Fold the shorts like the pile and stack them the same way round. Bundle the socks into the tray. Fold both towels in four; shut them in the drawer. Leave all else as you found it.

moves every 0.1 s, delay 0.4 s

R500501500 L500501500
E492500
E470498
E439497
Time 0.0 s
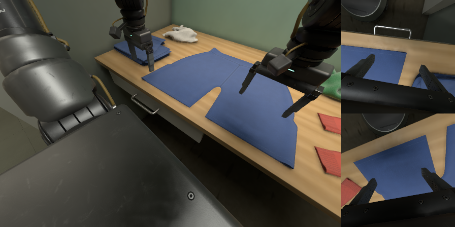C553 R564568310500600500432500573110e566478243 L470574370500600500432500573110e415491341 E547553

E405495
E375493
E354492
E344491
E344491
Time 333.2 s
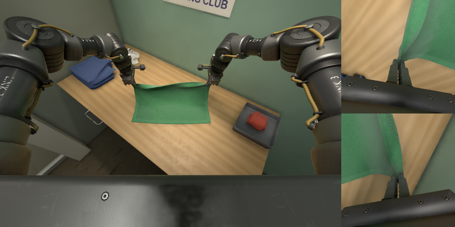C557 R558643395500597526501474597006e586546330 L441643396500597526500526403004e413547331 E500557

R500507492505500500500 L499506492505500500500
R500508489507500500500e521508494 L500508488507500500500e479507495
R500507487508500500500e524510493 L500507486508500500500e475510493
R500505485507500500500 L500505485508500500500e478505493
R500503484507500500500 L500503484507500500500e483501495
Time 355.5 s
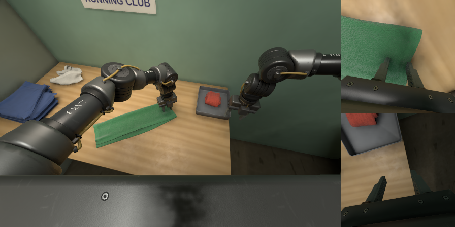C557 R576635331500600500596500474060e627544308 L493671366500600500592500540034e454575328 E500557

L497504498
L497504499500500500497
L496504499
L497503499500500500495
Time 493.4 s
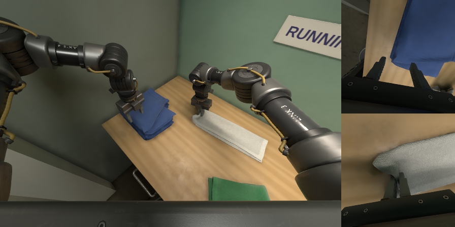C552 R548656371512599492580485443008e569561331 L456626344500600500565500576060e402534324 E500552

R517480487503500506500
R518481487503500506500
R518481486503500506500
R518481485503500506500
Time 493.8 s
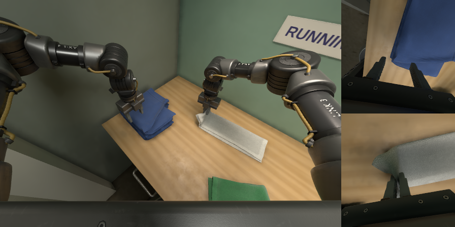C552 R554647367504600498581496442008e590553328 L456626344500600500565500576060e403534325 E500552

R519482485504500505500
R519483485504500505500
R520486484503500505500
R520490484503500506500
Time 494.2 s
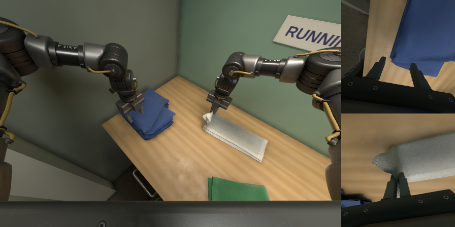C552 R561639361496600503581505442008e607549321 L456626344500600500565500576060e402534325 E500552

R521494484504500507500
R522497483505500508500
R523498483505499508500
R523498483506500508500
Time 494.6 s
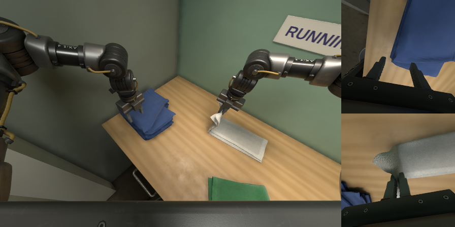C552 R569632355489599508581514442008e621546312 L456626344500600500565500576060e403534325 E500552

R523499483506500508500
R522500482506500508500
R521503483505500508500
R520506484505500508500
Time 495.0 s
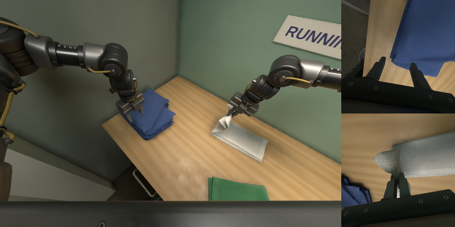C552 R578631348478596516579527444008e636549297 L456626344500600500565500576060e402534325 E500552

R520510485505500508500
R520514484506500508500
R520516485506500508500
R519517485506500508500
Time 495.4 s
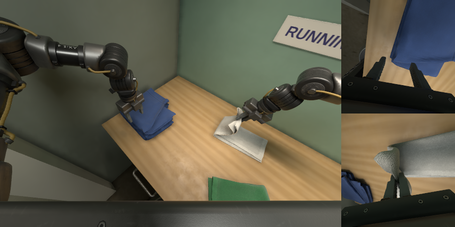C552 R587632341468592523575539447008e648553280 L456626344500600500565500576060e402534325 E500552

R519518485505500508500
R518518485505500508500
R518518486506500508500
R517517487506500508500
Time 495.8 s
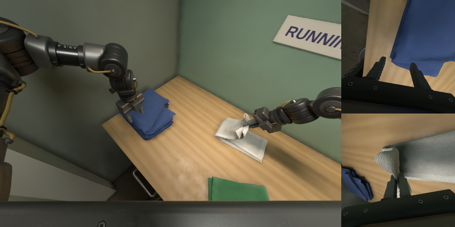C552 R595637335459586529570551450007e654557264 L456626344500600500565500576060e402534325 E500552

R514515489505500506500
R510511492503500505500
R505507496
hold
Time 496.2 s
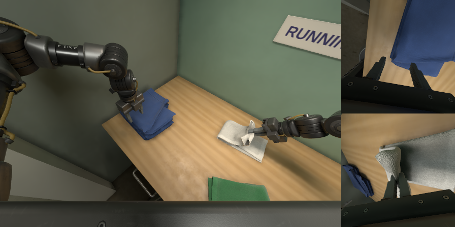C552 R602644329450579535564561454007e657559253 L456626344500600500565500576060e402534325 E500552

hold
hold
hold
hold
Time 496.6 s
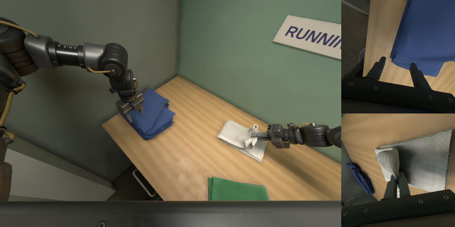C552 R605648327447576537562565456007e657559250 L456626344500600500565500576060e402534325 E500552

hold
R499501500
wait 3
R503502497502500501500
R507504494503500503500
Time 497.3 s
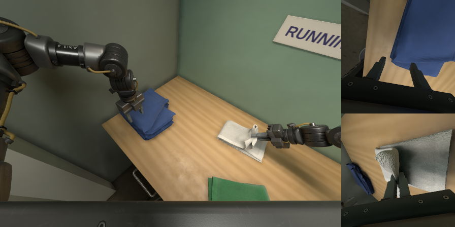C552 R605648327447576537562565456007e657559250 L456626344500600500565500576060e402534325 E500552

R511508491503500504500
R513511490503500505500
R513515490504500505500
R512516492504501504500
R509514494502501503500
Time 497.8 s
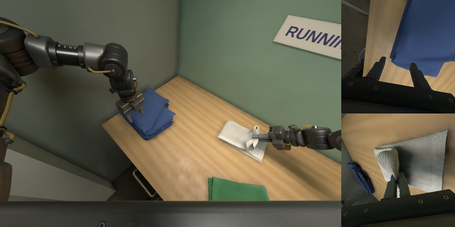C552 R607649325444573539560568458007e657559248 L456626344500600500565500576060e403534325 E500552

R505512496501500502500
R502507498
hold
hold
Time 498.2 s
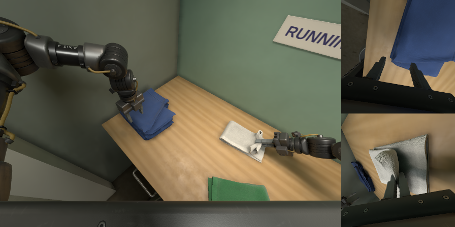C552 R612655321441569543556573460007e657561247 L456626344500600500565500576060e402534325 E500552

hold
R497498501500500500512
R496495502500500500519
R499496501
R505498497
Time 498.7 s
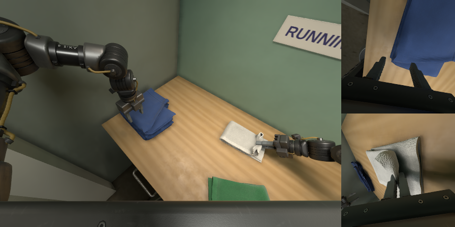C552 R613656321440568543555573461007e657561247 L456626344500600500565500576060e402534325 E500552

R511500493
R515501489500500500497
R517501488500500499500
R516501488499500498500
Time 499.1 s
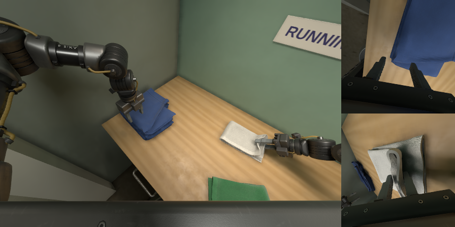C552 R613655321440568542556573461026e658561246 L456626344500600500565500576060e403534325 E500552

R515501489498500497500
R514501490497500497500
R514501491497500497500
R514501490497500496500
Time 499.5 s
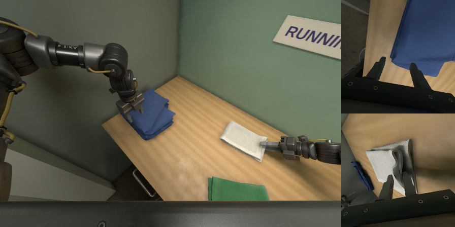C552 R619655317441569542556572461023e658559242 L456626344500600500565500576060e402534325 E500552

R512498491497500494503
R510494492496500493506
R509489494495500493500
R507486495494500493505
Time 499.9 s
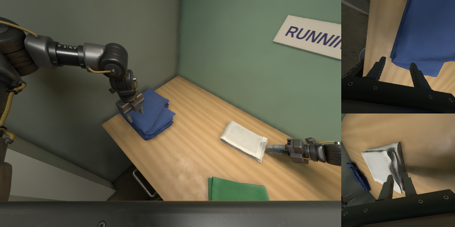C552 R625655312444573539560568458023e658557239 L456626344500600500565500576060e402534325 E500552

R504485497494500492500
R501486498494500492503
R499486500495500493500
R499487501495500493504
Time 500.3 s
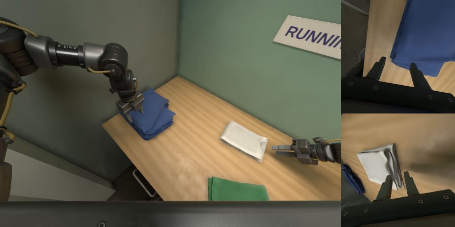C552 R629651310452581535566559453034e658555235 L456626344500600500565500576060e402534325 E500552

R497487502495500493500
R496487503495500493504
R494487504494499493500
R493487504494499493503
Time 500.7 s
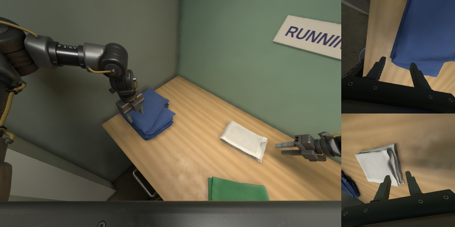C552 R629644309461588529571548449041e658554234 L456626344500600500565500576060e402534325 E500552

R491488506494500493500
R490488507495500493500
R490490507496500494500
R492493505497500496500
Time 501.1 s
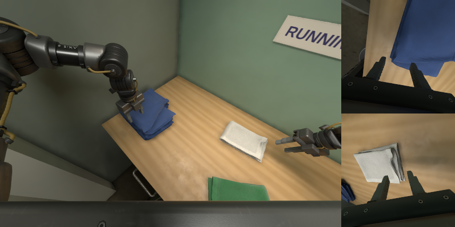C552 R627639311470593522576537447048e658554239 L456626344500600500565500576060e402534325 E500552

R495497503498500498500
R499499501499500499503
hold
hold
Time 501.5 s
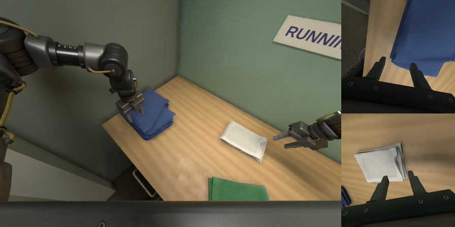C552 R623634313478596516578528444048e658555246 L456626344500600500565500576060e403534325 E500552

hold
hold
hold
R493501504499500498500
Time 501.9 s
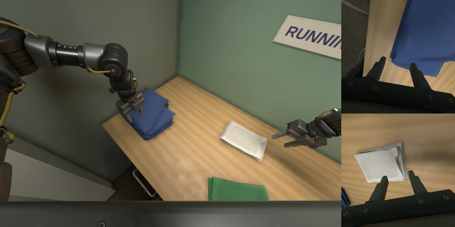C552 R623634314479596516579526444051e658555247 L456626344500600500565500576060e402534325 E500552

R485501510498500497503
R476502518497500495500e493501540 Le500500500
R470504522495500493500
R467504525494500491500
R467507523494500491500e478496563
R469507523494500491500e472490561
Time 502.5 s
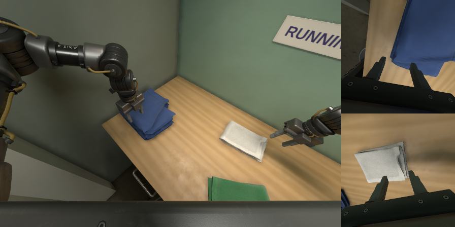C552 R619634316481597514579523444052e656556255 L456626344500600500565500576060e402534325 E500552

R470508522494500491504e468485560 Le499501500
R471509520494500492500e463486556
R472511520494500492500e460485553
R473513520494500492500e457484550
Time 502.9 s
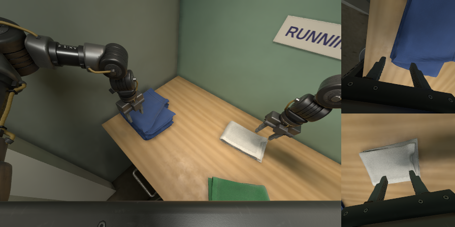C552 R606636326493600506581509442054e648554280 L456626344500600500565500576060e402534324 E500552

R474516519495500493500e455486545
R476522518496500494500e454493540
R478526516496500494500e457507534
R482524513497500495500e467512525
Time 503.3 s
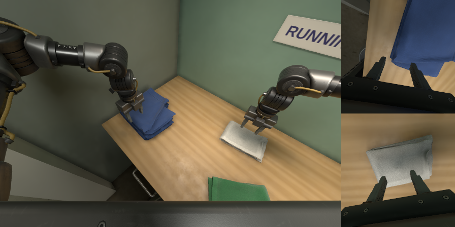C552 R595640334504600497581495442058e632548302 L456626344500600500565500576060e402534325 E500552

R487520508498500497500
R494511505
R498504501
hold
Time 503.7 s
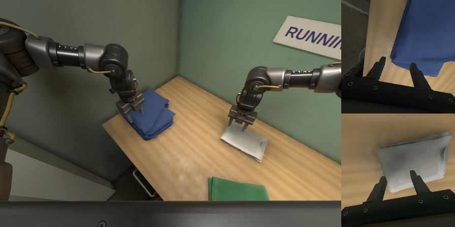C552 R586649342513599490580484443058e614549317 L456626344500600500565500576060e403535325 E500552

hold
hold
R500505500
R501513500
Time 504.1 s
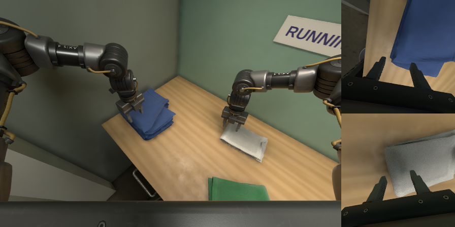C552 R583652343515598489580482443058e611551318 L456626344500600500565500576060e402535325 E500552

R502519499
R501520499
R500518499
R500514499
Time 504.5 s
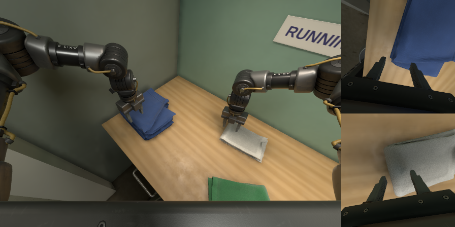C552 R583653343515598490580482443058e611552319 L456626344500600500565500576060e402535325 E500552

R501510500
R501507499
R501504499
hold
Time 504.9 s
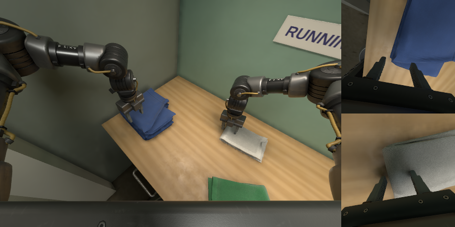C552 R583661343515598489580482443058e610557319 L456626344500600500565500576060e402535325 E500552

hold
hold
hold
hold
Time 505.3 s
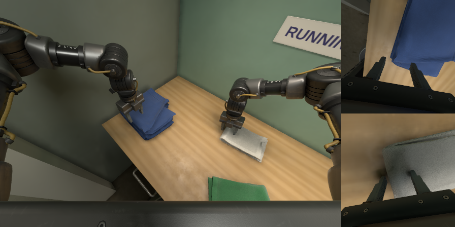C552 R584662343515598490580482443058e611557319 L456626344500600500565500576060e403535325 E500552

R501503499500499500494
R502504498499499499500
R503504498498500498489
R503503498498500498500
R503503498499500498493
R504503497499500498500
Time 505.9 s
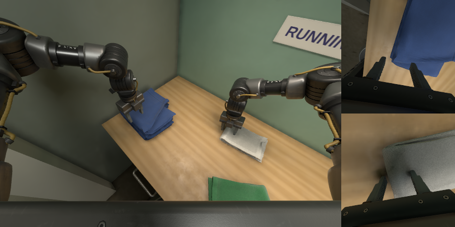C552 R584661343515598490580482443054e610557319 L456626344500600500565500576060e403535325 E500552

R503503498498500498494
R503504497498500497500
R503504498498500497495
R503503497497500496500
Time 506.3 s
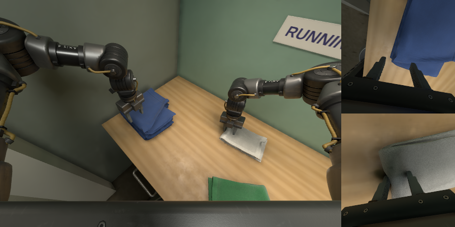C552 R585661342519597487579478444040e609557320 L456626344500600500565500576060e403535325 E500552

R503503498497500496493
R503503497497500496500
R503503498498500497494
R504503497
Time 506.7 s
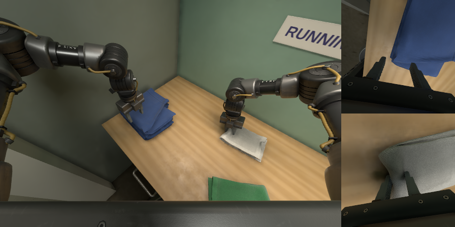C552 R586661342523596485578473444031e606558322 L456626344500600500565500576060e403535325 E500552

R504502497499500500492
R504502497
R503503498500500500491
hold
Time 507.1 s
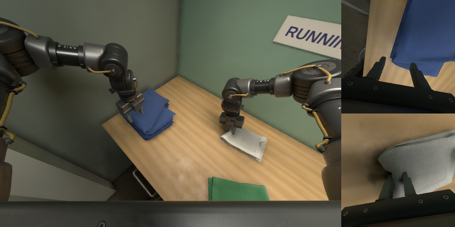C552 R587661341528594481577467445022e603558323 L456626344500600500565500576060e403535325 E500552

hold
hold
R502504499500500500492
hold
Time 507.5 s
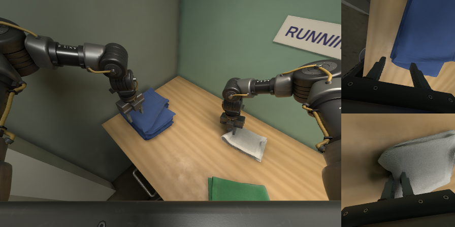C552 R587661340528594481577467445016e603558323 L456626344500600500565500576060e403535325 E500552

R502504498499500500493
R501503498499500500493
R501504499500500500493
R501504499
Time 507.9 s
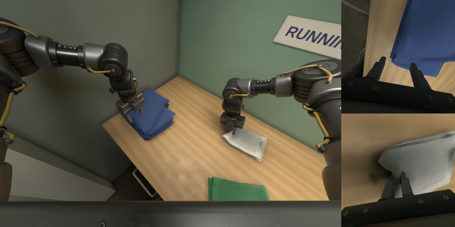C552 R588661340528594481577466445015e604558323 L456626344500600500565500576060e403535325 E500552

hold
hold
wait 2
R502498498499500501500
R503492498
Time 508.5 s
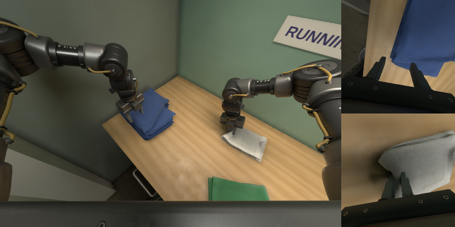C552 R588661340528594481577466445014e603558323 L456626344500600500565500576060e403535325 E500552

R505485497e505484498 Le500500500
R505479496499501500500e504475499
R506475496500501501500
R507475495501500502500
R509478494502500503500
R511478493502500504500
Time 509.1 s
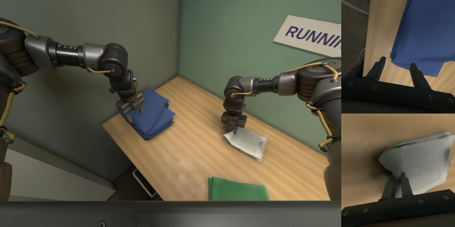C552 R589656339527594481577466446014e605552322 L456626344500600500565500576060e402535324 E500552

R512479492502500504500
R512479492502500504500
R511479492502501503500
R511479492502501503500
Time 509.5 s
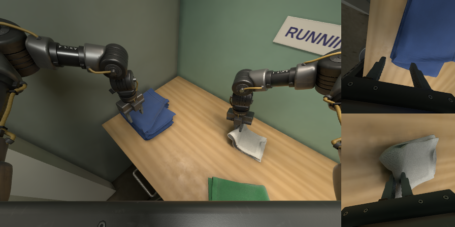C552 R592647337525595482578470445014e613545317 L456626344500600500565500576060e403535325 E500552

R511479491503500503500
R512479492503500504500e520483478
R512478492503500504500e520480476
R511478491503500505500e518479475
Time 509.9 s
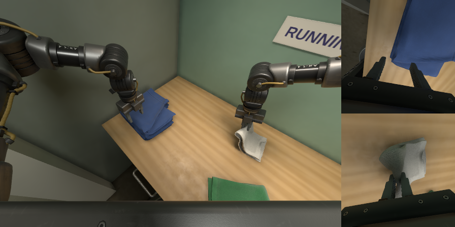C552 R596638334520597485579475444014e622539310 L456626344500600500565500576060e402535325 E500552

R511478490503500505500
R511478490502500504500
R511478491502500504500
R509478492503500504500
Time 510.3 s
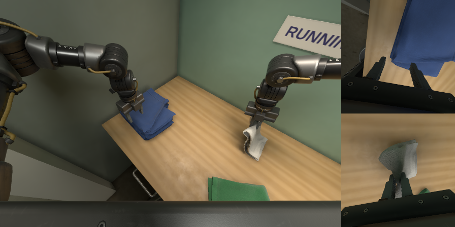C552 R601628331515598489580482443014e630531300 L456626344500600500565500576060e402535325 E500552

R508477494503500505500
R505477496503500504500
R502477498502500503500e507491484
R499477499502500503500e502485487
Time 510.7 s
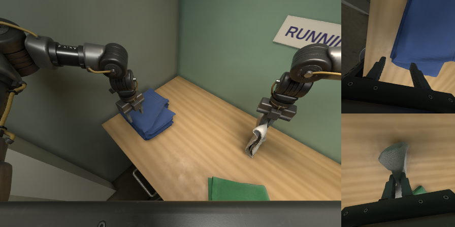C552 R606619327509599493581489443014e638528289 L456626344500600500565500576060e402535325 E500552

R496476500e498481491
R493475500501501502500e497482492
R491475501501501502500e497486495
R490476502502500502500e497487495
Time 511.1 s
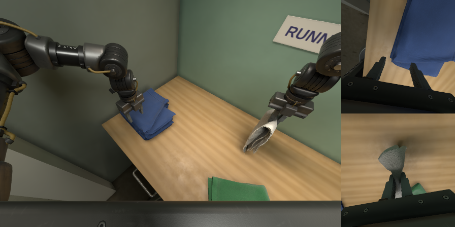C552 R607609326504600497582495442013e641524282 L456626344500600500565500576060e402535325 E500552

R491480502e496487497
R492486502501500501500e495488498
R495493501e497492499
R498498500500500501500
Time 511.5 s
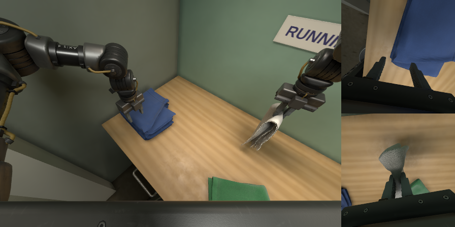C552 R605599326501600498581498442013e640517279 L456626344500600500565500576060e402535325 E500552

L500501500
hold
hold
hold
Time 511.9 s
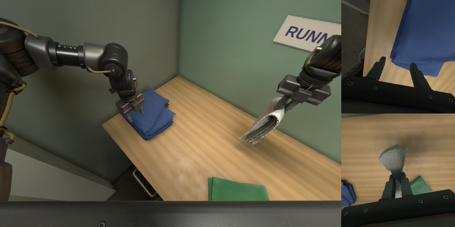C552 R602594326500600499581499442013e639514279 L456626344500600500565500576060e403535325 E500552

hold
hold
B498500500
B491500500
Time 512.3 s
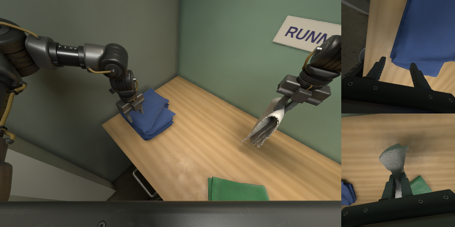C552 R602594326500600499582500442013e639514279 L456626344500600500565500576060e402535325 E500552

B479500500
B467500500
B455500500
B447500499
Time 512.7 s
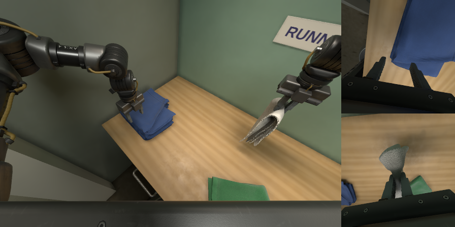C552 R602594326500600499582500442013e639514278 L456626344500600500565500576060e402535323 E500552

B439500499
B434500499
B430500500
B430500500
